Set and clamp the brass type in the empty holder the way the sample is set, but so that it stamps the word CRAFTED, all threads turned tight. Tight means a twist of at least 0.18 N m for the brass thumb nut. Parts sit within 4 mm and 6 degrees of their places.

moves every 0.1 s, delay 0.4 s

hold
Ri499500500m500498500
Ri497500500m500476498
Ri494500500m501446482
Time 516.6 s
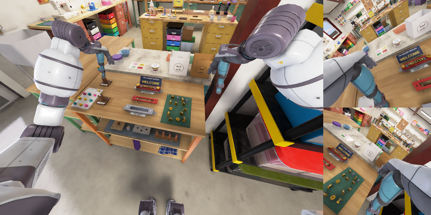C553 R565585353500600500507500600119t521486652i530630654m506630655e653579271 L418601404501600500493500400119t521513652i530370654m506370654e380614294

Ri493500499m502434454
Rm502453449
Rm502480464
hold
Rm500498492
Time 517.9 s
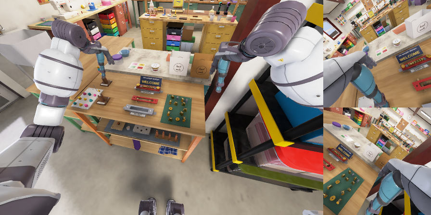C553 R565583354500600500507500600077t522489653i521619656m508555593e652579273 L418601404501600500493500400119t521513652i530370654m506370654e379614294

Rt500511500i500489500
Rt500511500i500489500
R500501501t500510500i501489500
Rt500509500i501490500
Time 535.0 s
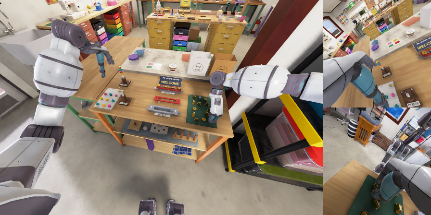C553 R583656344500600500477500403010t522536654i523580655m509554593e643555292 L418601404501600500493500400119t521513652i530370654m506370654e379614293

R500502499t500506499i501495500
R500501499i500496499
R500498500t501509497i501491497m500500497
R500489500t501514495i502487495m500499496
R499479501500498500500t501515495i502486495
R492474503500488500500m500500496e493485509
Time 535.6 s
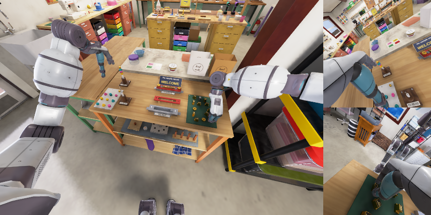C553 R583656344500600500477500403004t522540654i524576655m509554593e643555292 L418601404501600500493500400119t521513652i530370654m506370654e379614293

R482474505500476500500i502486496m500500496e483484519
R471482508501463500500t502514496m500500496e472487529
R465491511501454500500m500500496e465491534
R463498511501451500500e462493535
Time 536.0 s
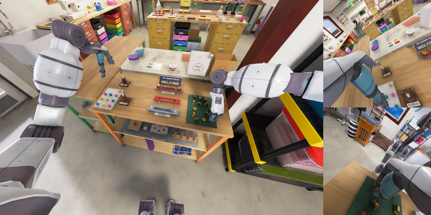C553 R583652344500600500478500402002t521542653i524575655m509553589e644553292 L418601404501600500493500400119t521513652i530370654m506370654e379614293

R463499511501450500500m500500496e463491531
R463499511501450501500e465490527
R463499510501450501500m500501497e468489522
R463501510501451501500e472489518
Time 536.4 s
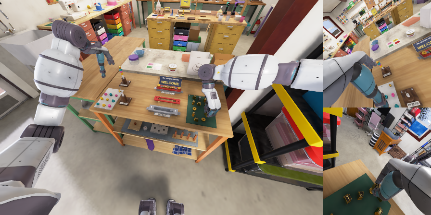C553 R573645348499600501527502404002t521542653i524576655m509554585e634548303 L418602404501600500493500400119t521513652i530370654m506370654e380615294

R463500511502451501500e476487515
R463501511501450502500m500501499e481487511
R463500511501450502500e485486508
R463498511501450502500e488484505
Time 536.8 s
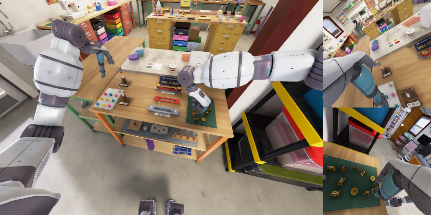C553 R555644353497600500589503454003t521542653i524575655m509554580e617543316 L418601404501600500493500400119t521513652i530370654m506370654e380614294

R464500510500450502500e492486503
R463500511500450502500e496487501
R464502511500451502500e500489499
R468503510500457502500e501492498
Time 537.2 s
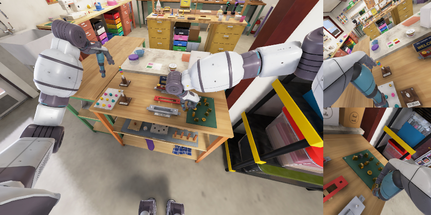C553 R542644357495600498599505516003t521542653i524575655m509555579e611538319 L418601404501600500493500400119t521513652i530370654m506370654e380614293

R474505508500465502500e502495498
R481507505500475502500
R488509503500484502500
R494507502500492502500
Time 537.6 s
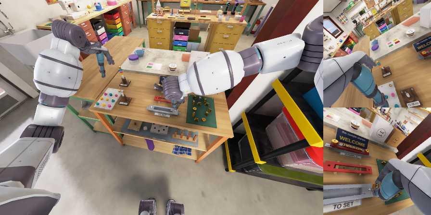C553 R525645362498600493556507583003t521542653i524575655m509556579e608532320 L418601404501600500493500400119t521513652i530370654m506370654e380614293

R499503501500497501500
R500500500
hold
hold
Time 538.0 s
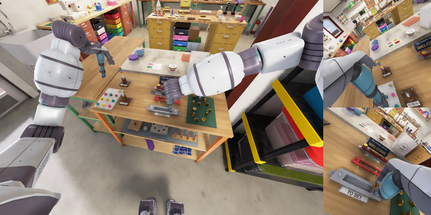C553 R518648364499600492528508596003t521542653i524575655m509556579e607532321 L418602404501600500493500400119t521513652i530370654m506370654e380615294

hold
R500501500500501501500
R499503500501502501500
R499505500501503501500
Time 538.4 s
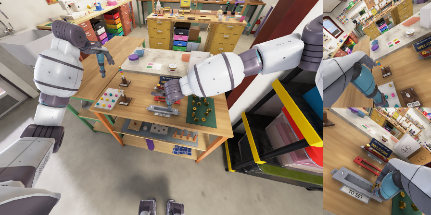C553 R517648365499600492525508596003t521542653i524575655m509556579e608533321 L418601404501600500493500400119t521513652i530370654m506370654e380615294

R499506500
R499506500
R499505500
R500504500
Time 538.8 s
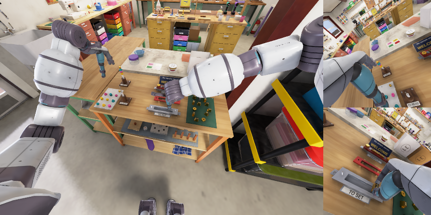C553 R517649365497600493527507596003t521542653i524575655m509556579e608534320 L418601404501600500493500400119t521513652i530370654m506370654e379615293

R500504500
R500504500
R500503500
hold
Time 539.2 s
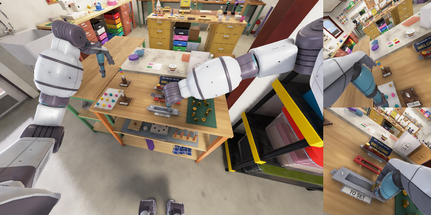C553 R517652365497600493528508596003t521542653i524575655m509556579e607536321 L418601404501600500493500400119t521513652i530370654m506370654e380615293

R500501501501501500500
R500501501
R500503499502500500500
R500504498504500499500
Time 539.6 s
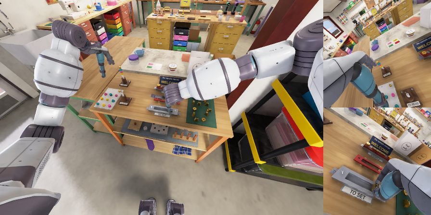C553 R517653365497600493528507596003t521542653i524575655m509556579e607537321 L418601404501600500493500400119t521513652i530370654m506370654e380615293

R501504497506500498500t503514496
R500504497506500498500
R500504498505500499500
R500503499503500500500
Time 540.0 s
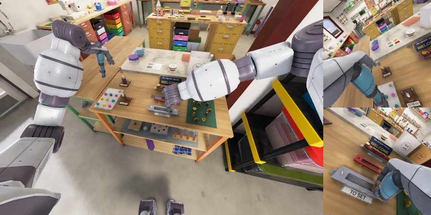C553 R517654365497600496529505596003t521542653i524575655m509556579e607538322 L418601404501600500493500400119t521513652i530370654m506370654e380615294

hold
hold
hold
R500502500t501507498i501493498
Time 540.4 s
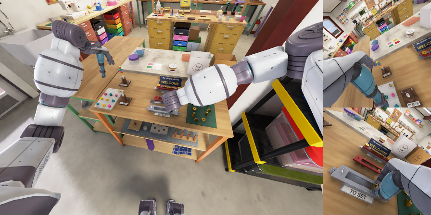C553 R517656364499600503529497596003t522542653i524575655m509556579e605540322 L418601404501600500493500400119t521513652i530370654m506370654e380615293

Rt499500500i500499500
Rt500499500i500501500
R501501500
Rt500498500i500500499
R500500500t500498500i500500499
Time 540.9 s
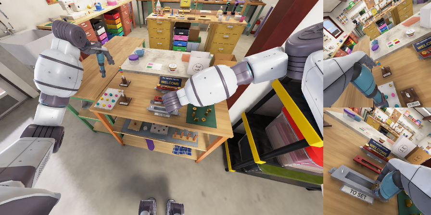C553 R517656364499600504529497596004t522542653i524576655m509556579e606541322 L418601404501600500493500400119t521513652i530370654m506370654e380615294

R500497499t500496500i500502500
R500493499t500496500
R502487500t500498500
R506482500m500499506e506484496
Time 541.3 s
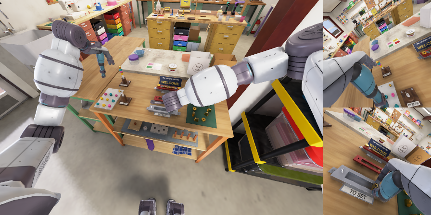C553 R517656364499600504529497596006t522541653i523578655m509556579e606541322 L418602404501600500493500400119t521513652i530370654m506370654e380615294

R518482498500501499500m500500507
R531485495499502499500m500499505
R543490494498502500500m500498505
R551495493498502500500m500498505e548501469
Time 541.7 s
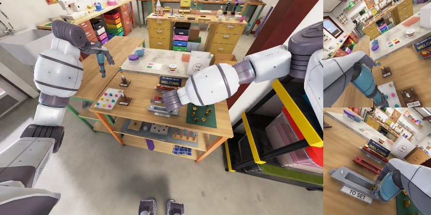C553 R517653364499600504529497596010t522537653i523579655m509556579e607539322 L418601404501600500493500400119t521513652i530370654m506370654e380615293

R554499492499502500500e552510463
R553502491499502500500m500500503e548510462
R546502494499502500500m499501502e542514463
R536505494498502500500m499501502e533517469
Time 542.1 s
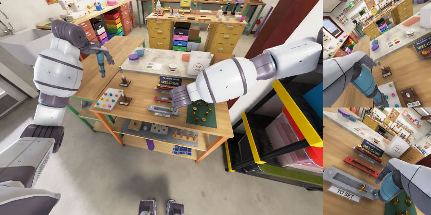C553 R529646362500600503531498595010t522537653i524580655m509554586e617532315 L418601404501600500493500400119t521513652i530370654m506370654e380615293

R525506497m500501502
R515507498
R507505499
hold
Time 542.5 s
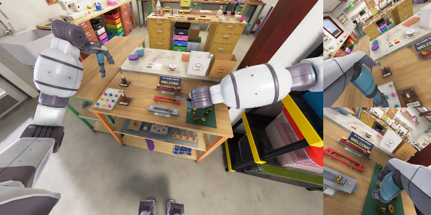C553 R551646358499600501533499594009t522537653i524580655m509553591e637537299 L418601404501600500493500400119t521513652i530370654m506370654e379615294

R500501500
hold
hold
hold
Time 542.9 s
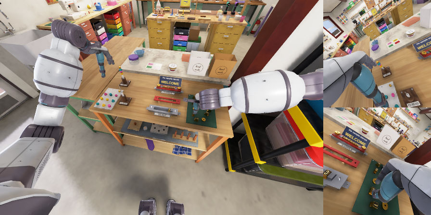C553 R559649357499600500534500594010t522537653i524580655m509554593e644540292 L418601404501600500493500400119t521513652i530370654m506370654e379615293

R500505499500501499500
R500509499500502499500
R500512499500502500500
R499512500
R500511500
R500509500
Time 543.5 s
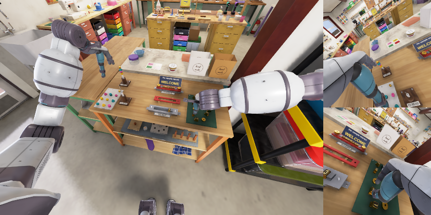C553 R559650357500600500535500594010t522537653i524580655m509554593e643541293 L418601404501600500493500400119t521513652i530370654m506370654e379615294

hold
R500501500
hold
hold
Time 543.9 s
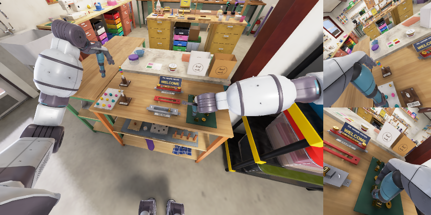C553 R559655357500600500536500593010t522537653i524580655m509554593e642544294 L418601404501600500493500400119t521513652i530370654m506370654e379615293

Rt500501500i500498500
R500501500t499504500i500495500
Ri500494500
R500501500t500504500i501494500
Rt501501500i501497499
R500498500t501507498i501493497m500500498
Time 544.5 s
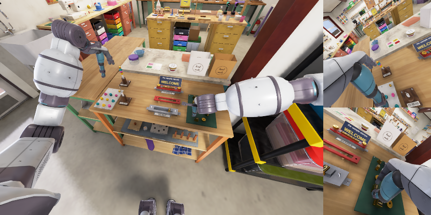C553 R559656357500600500537500593009t522537653i524579655m509554593e642545294 L418601404501600500493500400119t521513652i530370654m506370654e379615293

R500489500t502513496i502488495m500499496
R498479501t502514496i502487496
R487473503499499500500t501513496m500500496e493482506
R473474505498498500500i502487496m500500496
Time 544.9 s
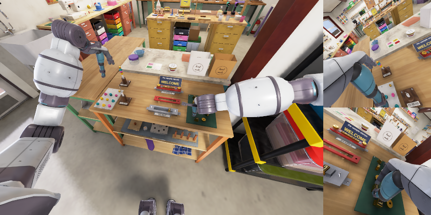C553 R559656357500600500537500593005t521539653i524575656m509554593e642545295 L418601404501600500493500400119t521513652i530370654m506370654e380615294

R455481509498497500500m500500496
R442493512497496500500m500500496
R436499513497495501500e451499541
R437500513497495501500m500500496
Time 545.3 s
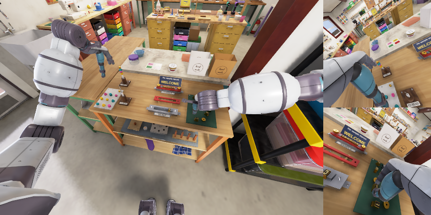C553 R557649357500600500536500593003t521540653i524574655m509553589e642541295 L418601404501600500493500400119t521513652i530370654m506370654e379615294

R446501511497496501500
R457505508498497501500
R471508506499498501500t502512497m500501498
R483510503
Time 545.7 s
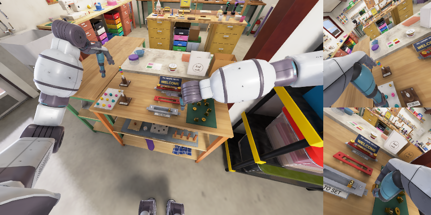C553 R535644361499600496531504595003t521541653i524574655m509554584e626538309 L418601404501600500493500400119t521513652i530370654m506370654e380614293

R493507502500499501500
Rm500501499
hold
hold
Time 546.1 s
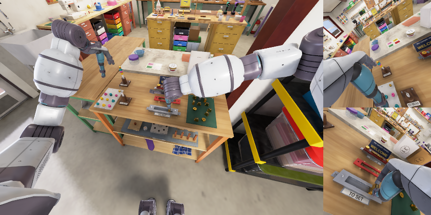C553 R515646366499600492526508596003t521541653i524574655m509554580e610541320 L418601404501600500493500400119t521513652i530370654m506370654e380614294

R500501499
R500503499500502500500
R500504499501504500500
R500505499501505500500
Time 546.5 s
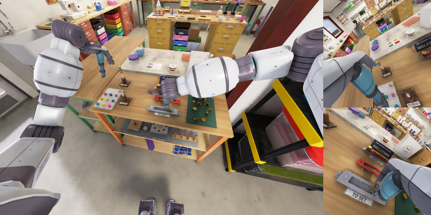C553 R513648366498600492525508596004t521540653i524574655m509555579e609542321 L418601404501600500493500400119t521513652i530370654m506370654e379615294

R500506499
R500506500
R500505500
R500504500
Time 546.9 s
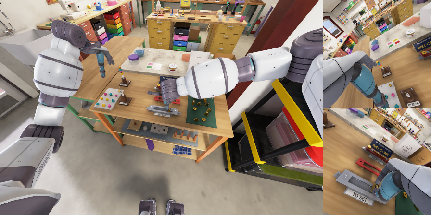C553 R513649366498600493529507595004t521540653i524574655m509555579e608544321 L418601404501600500493500400119t521513652i530370654m506370654e380615293

R500504500
R500503500
hold
R500501500
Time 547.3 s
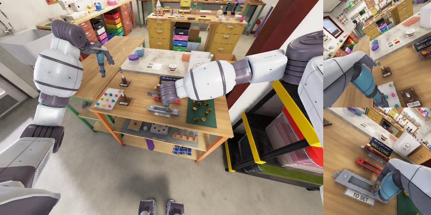C553 R514652366498600493531507595004t521540653i524574655m509555579e607545321 L418601404501600500493500400119t521513652i530370654m506370654e379615293

hold
R500502500501500499500e496498502
R500503499503500499500
R500504498506500499500
